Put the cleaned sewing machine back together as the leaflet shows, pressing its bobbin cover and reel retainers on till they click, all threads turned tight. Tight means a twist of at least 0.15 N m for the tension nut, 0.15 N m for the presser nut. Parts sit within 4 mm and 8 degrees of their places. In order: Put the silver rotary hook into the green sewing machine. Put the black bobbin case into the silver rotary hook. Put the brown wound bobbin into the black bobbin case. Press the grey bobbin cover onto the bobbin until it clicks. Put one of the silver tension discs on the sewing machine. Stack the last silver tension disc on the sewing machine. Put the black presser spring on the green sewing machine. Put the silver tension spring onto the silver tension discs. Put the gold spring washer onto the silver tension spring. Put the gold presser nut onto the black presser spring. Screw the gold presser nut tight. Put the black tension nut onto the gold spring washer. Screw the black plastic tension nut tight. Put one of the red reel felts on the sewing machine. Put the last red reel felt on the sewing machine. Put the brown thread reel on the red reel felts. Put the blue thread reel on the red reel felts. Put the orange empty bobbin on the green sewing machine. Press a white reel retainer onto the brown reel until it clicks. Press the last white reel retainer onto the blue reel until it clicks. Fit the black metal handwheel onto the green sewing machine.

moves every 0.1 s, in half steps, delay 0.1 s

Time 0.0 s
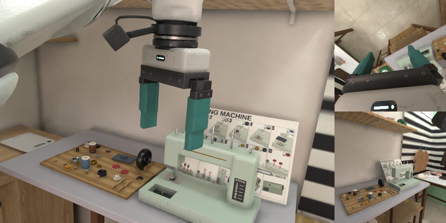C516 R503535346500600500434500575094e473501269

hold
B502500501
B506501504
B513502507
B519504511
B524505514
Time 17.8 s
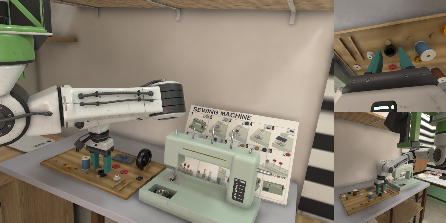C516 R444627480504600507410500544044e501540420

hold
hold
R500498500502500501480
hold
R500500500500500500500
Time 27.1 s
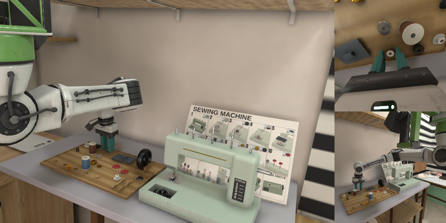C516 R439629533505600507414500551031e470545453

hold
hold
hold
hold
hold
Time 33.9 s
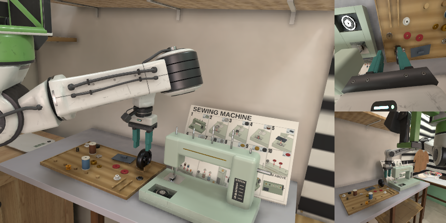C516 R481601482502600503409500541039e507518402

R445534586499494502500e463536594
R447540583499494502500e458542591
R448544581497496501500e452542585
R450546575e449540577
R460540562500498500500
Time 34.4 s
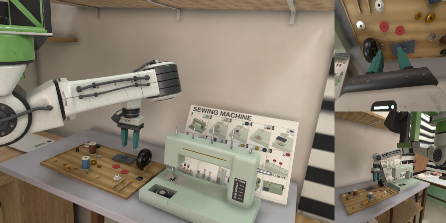C516 R467611505500600500407500536039e496529428

R474530545
R487516525
hold
hold
hold
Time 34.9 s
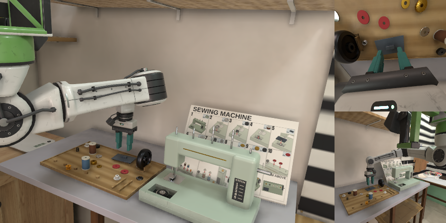C516 R460618515500600500406500535039e489535438

hold
R500524500
R500550500
R498554499
R501538498e495516504
R501522498e502506501
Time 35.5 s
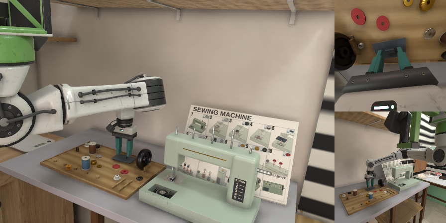C516 R460626515500600500406500535039e488540438

hold
hold
R500496500500500500477
hold
hold
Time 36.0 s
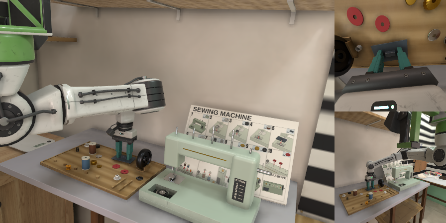C516 R460628515500600500406500535039e488541439

hold
hold
hold
hold
hold
R500470500
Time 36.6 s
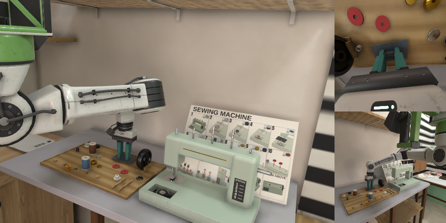C516 R460628515500600500406500535027e488541439

R501438498
R510412485e518440475
R520406467500500500500
R528406452500502500500
R536414442500504500500
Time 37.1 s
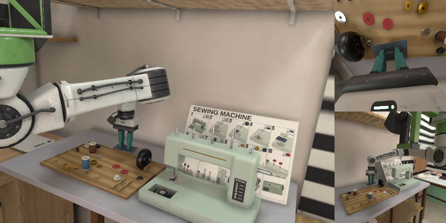C516 R463613512500600501406500535027e492531434

R542422434499504502500e538440430
R545426429499504502500
R547430425498504499500
R548436424498504499500
R548434424499504502500e521452414
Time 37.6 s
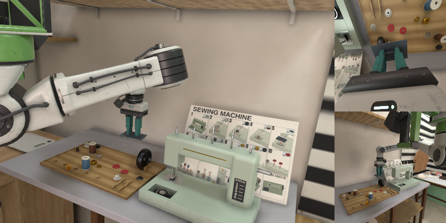C516 R473592495500600501408500538027e501516415

R549436422499506502500e523472410
R549440422e524492409
R552446419498504499500
R555456414498504499500
R556472412499504502500e514506403
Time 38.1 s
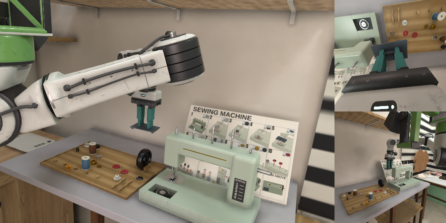C516 R486576474500600501409500542027e507509391

R554504416499506502500e519540410
R551538423
R538570441498504499500
R527592458500504500500
R517604473500504500500e509554475
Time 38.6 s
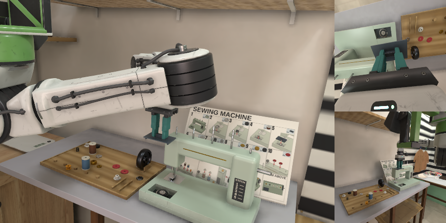C516 R499580454500600500411500546027e511517368

R512606477501504498500
R509604482501504498500
R510602485
R509584487500502500500
R506560489e501532494
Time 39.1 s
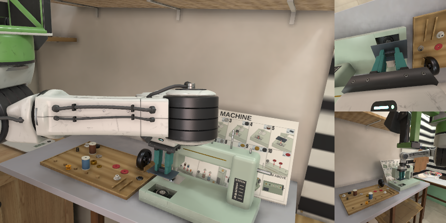C516 R503608448500600500413500549027e513534364

R504532493
hold
hold
hold
hold
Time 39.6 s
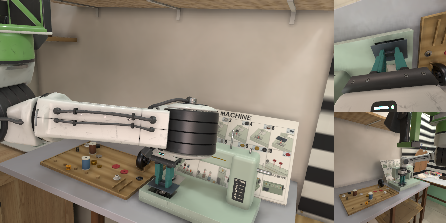C516 R504617446500600500413500549027e513538363

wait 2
R498510499
R498522499
R499524502
R499518502
R500516500
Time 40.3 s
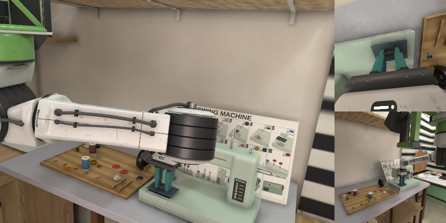C516 R504620447500600500413500549027e513541363

R498520499
R500526500
R500530500
R500530500
R500528500497502501500
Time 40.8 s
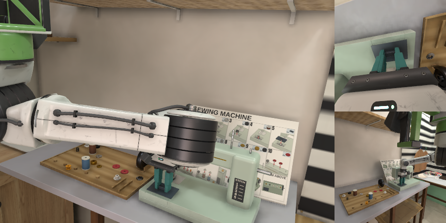C516 R504621446501600501413500549027e513542363

R500522500
R500514500
R500508500
R500502500
hold
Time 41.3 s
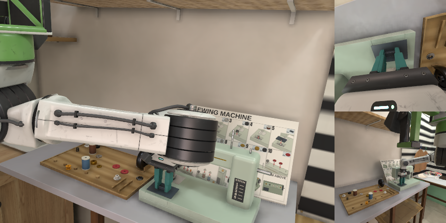C516 R504621446500600500413500549027e513542363

R500502500
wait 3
R498500499
R498498499
R498498499
R499498497
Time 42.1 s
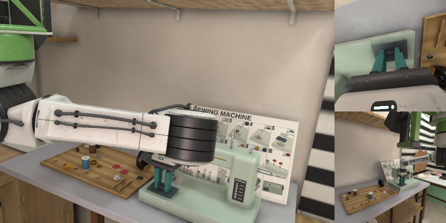C516 R504621446500600500413500550027e513541363

R499502497
R500504500
R500510500e500500500
R500514500e500502500
R500518500
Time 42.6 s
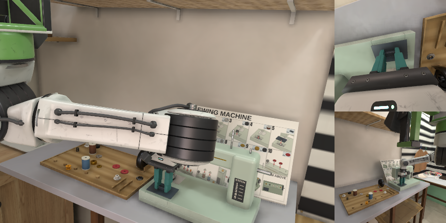C516 R504621446500600500413500550027e513541363

R500522500
R498520499
hold
R498510499
R499504497
R499498497
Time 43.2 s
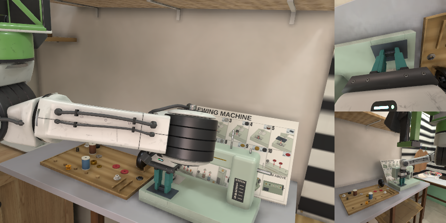C516 R504622446500600500413500550027e513542364

R499492497
hold
R498490499
hold
hold
hold
R498498499
hold
hold
hold
R500498500
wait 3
R500500500500500500510
hold
hold
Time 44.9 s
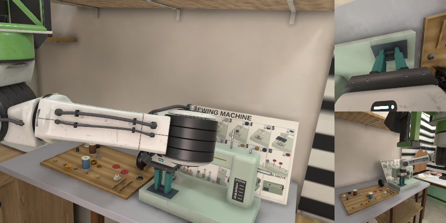C516 R504622446500600500413500550027e513542364

hold
hold
hold
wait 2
R498466499
R497432501
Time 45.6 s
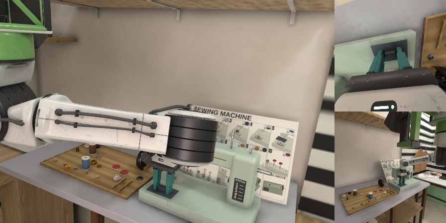C516 R504622446500600500413500550037e513542364

R492408507500496500500
R483404516500492500500e499438511
R468410530500486500500e499442531
R455424546500482500500e499452547
R438456560499478502500e500472572
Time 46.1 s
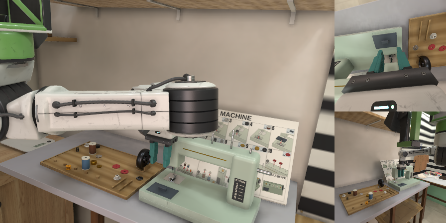C516 R499598451501600500410500543037e513529366

R428488570499478502500
R426512574500480500500
R426522574500480500500
R427528572500480500500e487520595
R427532572500478500500e482518593
